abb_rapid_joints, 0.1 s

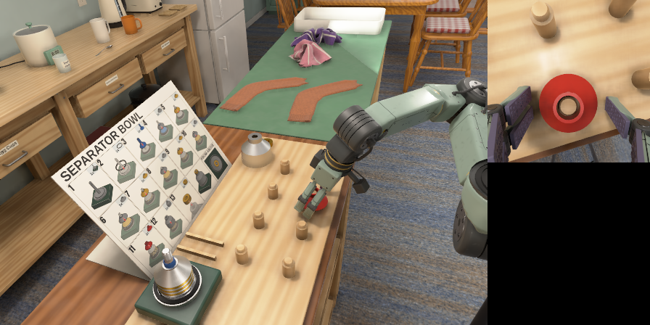R joints 88 96 -67 144 -87 93 -108, 564 -95 37, 34 -10 -94, -27 -96 0, 90. Torso joints 590. Base. Camera 418 532 648, 37 -70 -61, -91 -40 -9
MoveAbsJ [88.4,96.0,-66.6,143.8,-87.1,92.7,-108.1], vmax, fine, tool0;
g_MoveTo 89.8;
Set_torso [590.3];
Set_base [0.0,0.0,0.0];

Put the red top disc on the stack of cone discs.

g_MoveTo 62.8;
